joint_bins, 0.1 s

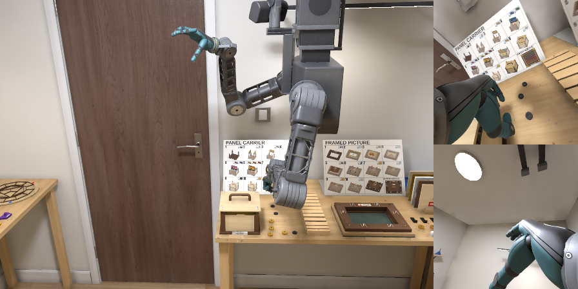R joints 61 7 -34 119 19 -56 50, 503 91 834, 53 77 -34, 48 6 88, 96, tips 15 -12 123, 21 106 124, 4 106 125, -13 107 122. L joints 12 30 -87 115 3 -50 18, 150 -69 108, 0 -1 -100, -30 95 -1, 16, tips 17 -25 106, 17 -69 108, 6 -44 75, -10 -40 66. Torso joints 654. Base. Camera 210 1598 992, 11 -93 -35, -99 -11 -3

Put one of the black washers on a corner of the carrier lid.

128 128 128 128 128 128 128 255 128 128 128 128 128 128 128 128 128 128 128 128 124 123 128 114 122 137 129 44 128 128 128 128 128 128 128 128 128 128 128 128 128 128 128 128
